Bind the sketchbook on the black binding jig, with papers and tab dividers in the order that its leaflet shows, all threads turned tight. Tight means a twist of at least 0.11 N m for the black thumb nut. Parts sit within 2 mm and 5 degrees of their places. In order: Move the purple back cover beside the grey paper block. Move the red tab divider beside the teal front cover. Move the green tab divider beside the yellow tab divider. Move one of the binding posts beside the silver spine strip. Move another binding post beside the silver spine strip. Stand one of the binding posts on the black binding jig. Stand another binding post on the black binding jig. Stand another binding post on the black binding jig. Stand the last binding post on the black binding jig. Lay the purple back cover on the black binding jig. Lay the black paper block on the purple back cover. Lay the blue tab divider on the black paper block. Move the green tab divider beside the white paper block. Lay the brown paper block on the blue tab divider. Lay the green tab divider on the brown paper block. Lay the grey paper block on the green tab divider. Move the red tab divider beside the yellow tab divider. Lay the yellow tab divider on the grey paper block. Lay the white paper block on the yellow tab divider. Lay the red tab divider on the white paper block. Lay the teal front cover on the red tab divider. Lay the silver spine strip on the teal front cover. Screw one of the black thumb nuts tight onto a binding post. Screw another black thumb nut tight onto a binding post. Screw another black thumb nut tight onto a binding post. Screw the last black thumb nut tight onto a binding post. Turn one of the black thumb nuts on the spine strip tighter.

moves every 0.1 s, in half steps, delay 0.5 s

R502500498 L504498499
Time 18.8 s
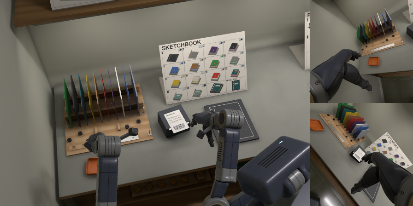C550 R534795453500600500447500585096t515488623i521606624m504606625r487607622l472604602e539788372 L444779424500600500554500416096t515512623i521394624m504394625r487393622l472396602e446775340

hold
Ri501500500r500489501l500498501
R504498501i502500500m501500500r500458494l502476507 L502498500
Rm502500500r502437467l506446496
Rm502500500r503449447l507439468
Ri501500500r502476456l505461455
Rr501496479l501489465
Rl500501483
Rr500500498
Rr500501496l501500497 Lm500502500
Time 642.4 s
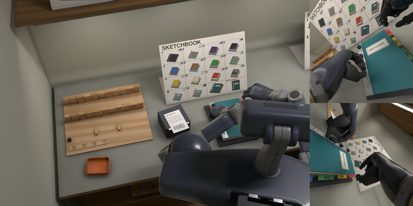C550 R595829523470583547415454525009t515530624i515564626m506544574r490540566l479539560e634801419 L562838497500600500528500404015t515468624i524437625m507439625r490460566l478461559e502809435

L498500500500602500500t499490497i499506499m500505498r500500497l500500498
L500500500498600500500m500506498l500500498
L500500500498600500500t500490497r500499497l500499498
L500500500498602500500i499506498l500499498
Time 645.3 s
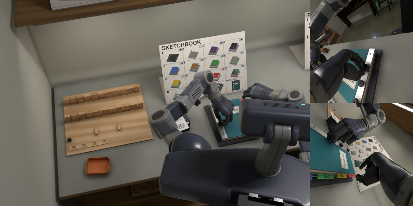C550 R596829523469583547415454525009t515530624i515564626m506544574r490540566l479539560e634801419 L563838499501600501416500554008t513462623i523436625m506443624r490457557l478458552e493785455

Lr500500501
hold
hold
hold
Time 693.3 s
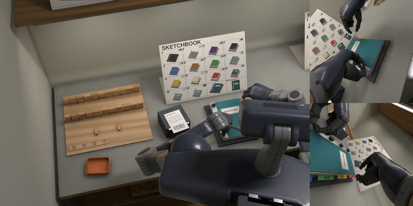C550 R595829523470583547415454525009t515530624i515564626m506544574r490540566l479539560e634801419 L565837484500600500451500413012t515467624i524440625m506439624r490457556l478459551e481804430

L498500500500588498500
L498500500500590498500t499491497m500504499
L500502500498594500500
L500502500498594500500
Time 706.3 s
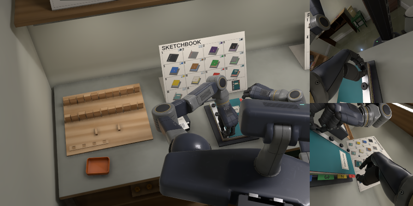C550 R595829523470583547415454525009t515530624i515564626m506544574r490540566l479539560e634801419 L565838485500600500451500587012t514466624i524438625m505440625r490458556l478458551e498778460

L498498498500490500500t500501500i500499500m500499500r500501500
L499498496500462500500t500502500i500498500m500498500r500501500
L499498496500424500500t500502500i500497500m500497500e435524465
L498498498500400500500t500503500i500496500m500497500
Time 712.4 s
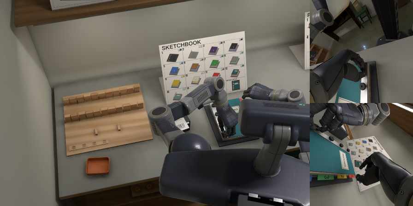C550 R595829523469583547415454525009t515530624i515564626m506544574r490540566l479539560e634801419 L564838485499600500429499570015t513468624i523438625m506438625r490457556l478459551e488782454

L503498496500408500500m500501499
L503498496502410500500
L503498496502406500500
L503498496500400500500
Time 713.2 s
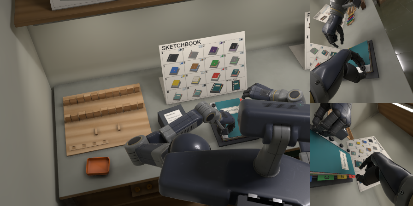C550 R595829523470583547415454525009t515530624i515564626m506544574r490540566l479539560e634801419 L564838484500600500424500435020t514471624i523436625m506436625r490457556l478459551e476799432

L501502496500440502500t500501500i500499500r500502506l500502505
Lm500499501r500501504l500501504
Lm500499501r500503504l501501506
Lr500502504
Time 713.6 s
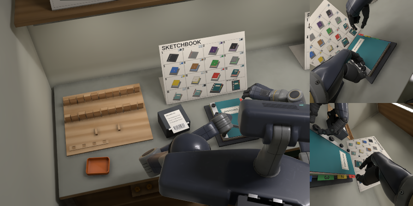C550 R595829523470583547415455525009t515530624i515564626m506544574r490540566l479539560e634801419 L565837484501600500493500400020t514471624i523436625m506436625r490457556l478459551e494809431

Ll501501504
Lt501500501l500500502
L500500500r500500502
L500500500
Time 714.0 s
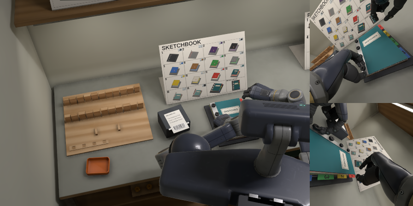C550 R595829523470583547415454525009t515530624i515564626m506544574r490540566l479539560e634801419 L565838484500600501529500404022t514471624i523435625m506435625r490458560l478460555e501810433

Lr500499501
Lr500499501
hold
Lt500498500i500499501m500501500
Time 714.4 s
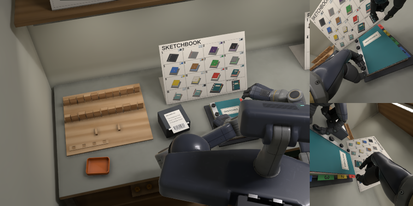C550 R595829523470583547415454525009t515530624i515564626m506544574r490540566l479539560e634801419 L565838484500600500529500404022t515472624i523435625m506435626r490461564l479461559e501810433

L500500498500502500500t500494500i500503501m500505500
L498500498500506500500i500504501
L498500498500510500500i500506500m500505500
L500498498500514500500t500495498i500503499m500502499
L500500498500522500500t500490497i500504498m500504498r500500497l500500498
L498500498500532500500l501500497e469494491
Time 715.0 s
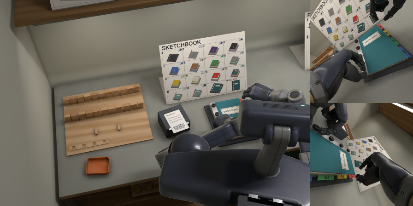C550 R595829523470583547415454525009t515530624i515564626m506544574r490540566l479539560e634801419 L565838484500600500529500404021t515471625i523434626m506435626r490460566l479461559e501810434

L498498498500552500500
L498498498500580500500t500489496i499505498m500505497r500500497l501499498e430482485
L498498498500596500500t500488496l500500498
L498498498500600500500t500487496i499507498m500506497r500500497l500500498e420448508
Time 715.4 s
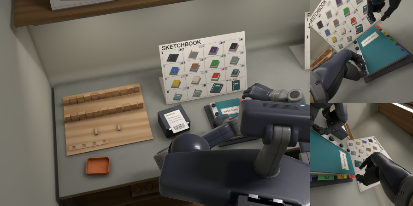C550 R595829523470583547415454525009t515530624i515564626m506544574r490540566l479539560e634801419 L565838484500600500520500402014t515467625i524438626m506439626r490460566l479461559e499810432

L500498498500598500500r500500497l500500498
L500500498498596498500
L500500498498592498500i498507498r500499497l500499498
L500498500498590500500
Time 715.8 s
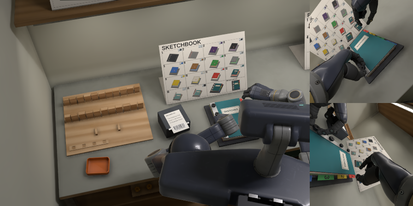C550 R595829523469583547415454525009t515530624i515564626m506544574r490540566l479539560e634801419 L565838484499600500472500404012t516466624i524438625m506439625r490460562l479460556e485806429

L500498500500592500500
L500498500500596500500r499499499l500499499
L502498498498598500500
L503498496498600500500
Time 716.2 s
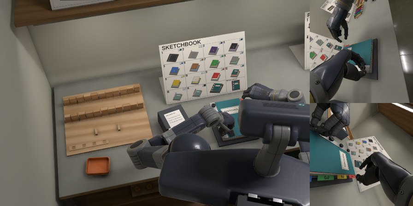C550 R595829523470583547415455525009t515530624i515564626m506544574r490540566l479539560e634801419 L564838484499600500415499448012t516465624i524438625m506439625r491460559l479460554e473792437

L501498496500602500500t498488496m500504499r500499499l500499499
L499498492500604502500t499488496m500503500e587462562
L498500489498594502500e587462552
L493500491497556504500r500499500
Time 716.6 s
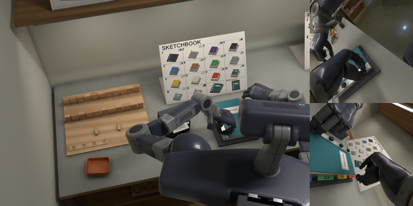C550 R595829523470583547415455525009t515530624i515564626m506544574r490540566l479539560e634801419 L564838485499600501401499515013t517465624i523435626m506439624r490459557l478459552e479784448

L489500494499520504500i501508498
L485500496t500513504i502503500m500496502r500502510l501503509
Lt500512504
Lt500510503i502503500
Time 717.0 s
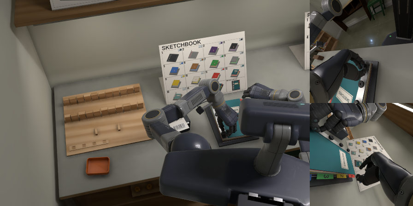C550 R596830523470583547415454525009t515530624i515564626m506544574r490540566l479539560e634801419 L566838485501600501438500578004t514460622i522436626m506444623r490458556l478458551e496778460

Ll500500502
L498498498500500500500i502504499
Li503504499
L492500497
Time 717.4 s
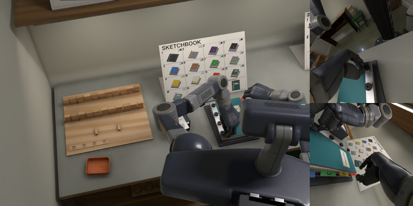C550 R596829523469583547415454525009t515530624i515564626m506544574r490540566l479539560e634801419 L567838485502600500451501587004t515460623i522439626m506443625r490459561l479460555e499777461

Li500501500
Lt501499500i500501500
L496502497500498502500t502506500i499494500m500494500
L490502496500492500500i499493499
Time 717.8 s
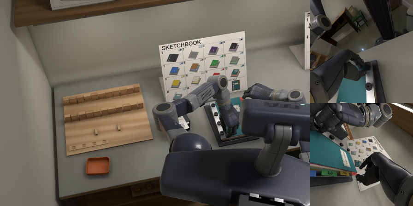C550 R596829523469583547415454525009t515530624i515564626m506544574r490540566l479539560e634801419 L567838485503600500451501587011t515466624i524441626m506441625r490460566l479461560e499777461

L488502498500474500500t502506500i499493499m500495500
L492500499500436500500i499497500e440522468
L497498495500404500500t500500499e417532448
L499498496498392500500t500499500
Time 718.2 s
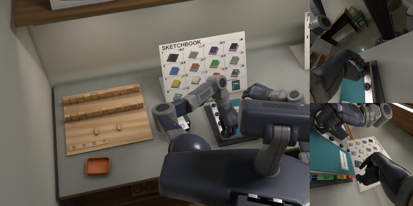C550 R595829523470583547415454525009t515530624i515564626m506544574r490540566l479539560e634801419 L566838485502600500451501587011t514467625i525441626m506441625r490460566l479461560e498777461

L501498496498394498500i500501500e427530436
L501498496498398500500
L501498496498402500500e465540438
L503498496498406500500e487554439
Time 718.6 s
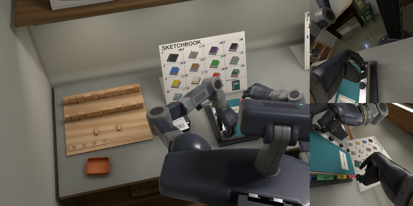C550 R595829523469583547415454525009t515530624i515564626m506544574r490540566l479539560e634801419 L564838485501600501424501565024t516473625i524433625m506435625r490460566l479461560e486782454

L503498496498408500500
L503500496500406500500t499500500
L503500496500404500500
L502500498498400500500
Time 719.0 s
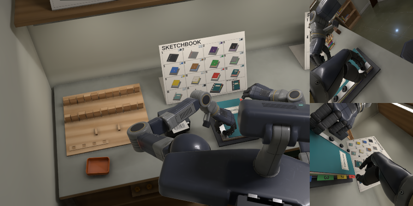C550 R595829523470583547415454525009t515530624i515564626m506544574r490540566l479539560e634801419 L564838485501600500400501492023t516472625i524434625m506435625r490460566l479461560e473789440

L500500498498394502500
L501502496498392502500e593538511
L501504496498392502500
L501502496497416504500
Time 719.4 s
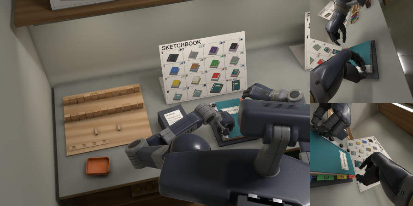C550 R595829523470583547415455525009t515530624i515564626m506544574r490540566l479539560e634801419 L564838484502600500430502429023t515472625i524434625m506435625r490460566l479461560e478802429

L501502496499458504500
hold
hold
hold
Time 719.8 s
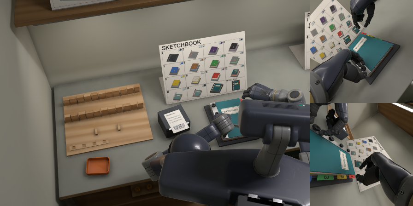C550 R595829523470583547415455525009t515530624i515564626m506544574r490540566l479539560e634801419 L565838484504600500501500400023t515472625i524434625m506435625r490460566l479461560e496811429

L501500496500504500500t500494500i500505500m500505500
L500500498500508500500
L498500498500514500500i500505500m500505500
L498500498500518500500t500496499i500501500m500502499e482496499
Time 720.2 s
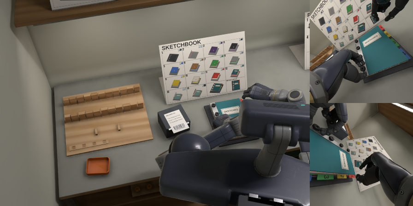C550 R595829523470583547415454525009t515530624i515564626m506544574r490540566l479539560e634801419 L565838484502600501530500405023t515472625i524434625m506435625r490460566l479461560e502811431

L498500498500526500500t501491497i499503499m500503498r500500498l500500498
L498500498500538500500t501487496i499505498m500505497r500500497
L498500498500564500500i499506498l501500497
L498498498502588500500t499488496i499507498m500506498r500500497e427476486
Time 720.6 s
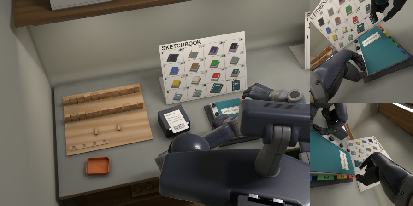C550 R595829523470583547415454525009t515530624i515564626m506544574r490540566l479539560e634801419 L565838484502600501526500403015t515469625i524438625m506438626r490460566l479461560e500812430

L498498498502598500500r500500497l501499498
L498500498502600500500l500500498
L498500498502598500500r500500497l500500498
L498500498500594498500
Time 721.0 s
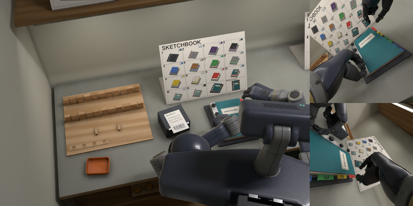C550 R595829523469583547415454525009t515530624i515564626m506544574r490540566l479539560e634801419 L565838484502600500500500400013t516467624i524439625m506439625r490460564l478461558e492811427

L498500500500592498500r500499497l500499498
L500500500502592500500
L500498500502594500500
L500498500500598500500t499489497r500499498l500499498
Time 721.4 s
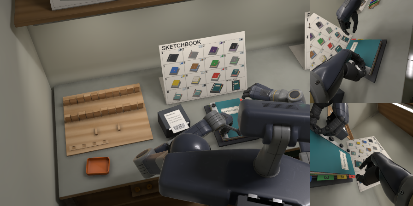C550 R595829523470583547415454525009t515530624i515564626m506544574r490540566l479539560e634801419 L564838484501600500433501426012t516466624i524438625m506439625r490460561l479460555e476800431

L500498498500602500500
L501498496500602500500e572466568
L501500494500604500500t500488496r499499499
L499500492500604502500
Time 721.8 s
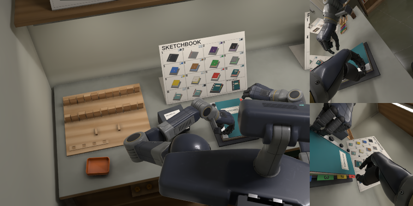C550 R595829523470583547415455525009t515530624i515564626m506544574r490540566l479539560e634801419 L564838485501600501401501487012t516466624i524438625m506439625r490459558l479459553e474788441

L498500489499578504500e574468542
L491500491499536504500t502493498r500499500
L487500494499510504500m500501500
hold
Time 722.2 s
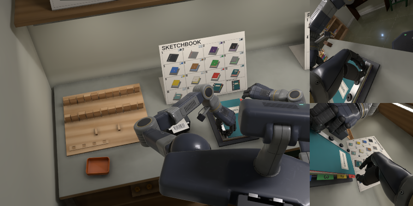C550 R595829523470583547415455525009t515530624i515564626m506544574r490540566l479539560e634801419 L565838486503600502418501557012t516465624i522433627m506444623r490458556l478458551e488782455

L485500496t500511504i501502500m500496502r500502507l501502506
Li501503500
Li502503500
Li502504499
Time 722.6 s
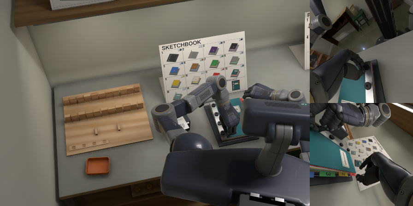C550 R596829523469583547415454525009t515530624i515564626m506544574r490540566l479539560e634801419 L567838485504600501450501587000t515456621i522438626m506445623r490457556l478458551e498778460

L496498497500500500500r500500502l500500502
Lt499503500i502505498r500500502
Lt499502500i502506498r500500502l500500502
Li501504499r500500502
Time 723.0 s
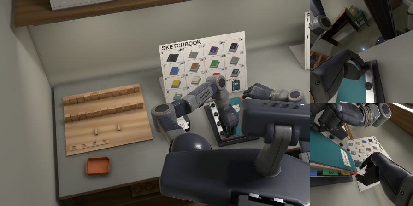C550 R596829523469583547415454525009t515530624i515564626m506544574r490540566l479539560e634801419 L566838485504600501451501587009t515464624i522438626m506442625r490459562l479460556e497778460

Lt501499500
Lt501498500r500501501
L498498498
L498492498t502497499
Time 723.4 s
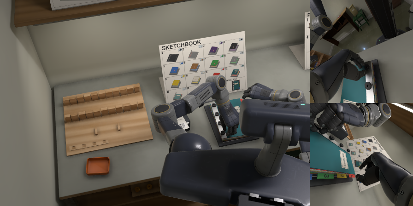C550 R595829523469583547415454525009t515530624i515564626m506544574r490540566l479539560e634801419 L566838485505600501450501587011t514467625i524440625m506441625r490459564l479461559e497778460

L498488498
L498486498t502497499i499504498
L498486498
L500486498t501498500i499504499
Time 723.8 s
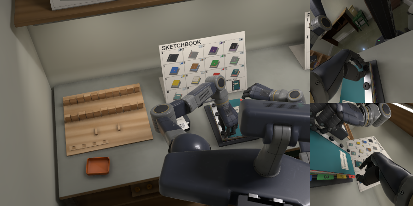C550 R595829523469583547415454525009t515530624i515564626m506544574r490540566l479539560e634801419 L566838485504600501451501587012t514468625i525440626m506441625r490460566l479461559e497778460

L502486498t500500501i499499500
L501488496i500497501
L501492496t499501500i500497501
hold
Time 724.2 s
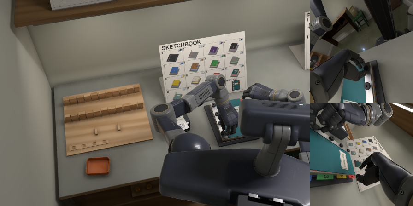C550 R595829523470583547415454525009t515530624i515564626m506544574r490540566l479539560e634801419 L566835485504600501450501587009t515465624i525443625m506441625r490460566l479461559e497777460

L500498498
L500498498
hold
hold
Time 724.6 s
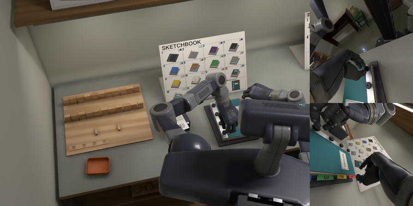C550 R595829523470583547415454525009t515530624i515564626m506544574r490540566l479539560e634801419 L566833485504600501451501587009t516465625i524442625m506441625r490460566l479461559e497776460

L500498498500492500500t500505500i500495500m500494500
L500498498500484500500t500508500i500492500m500492500
L499500496500476500500m500493500e479506491
L499500496500468500500
L499498496500464500500
L500498498500464498500
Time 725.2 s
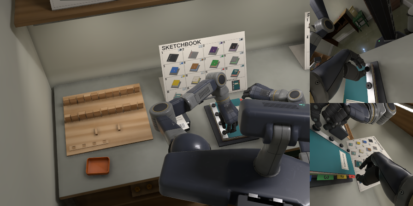C550 R595829523470583547415454525009t515530624i515564626m506544574r490540566l479539560e634801419 L566833485504600501450501587010t515466624i524441625m506441625r490460566l479461559e496776460

L500498498500464498500e471510481
L500500498500464500500
L501500496498464500500
L501500496498464500500
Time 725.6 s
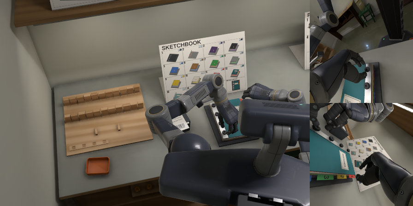C550 R595829523470583547415454525009t515530624i515564626m506544574r490540566l479539560e634801419 L566833485503600501433501574025t515473624i524433625m506433625r490460566l479461559e490779457

L498498498500464500500
L498498498500464500500e475506480
L500498498500464500500
L500498498500464500500
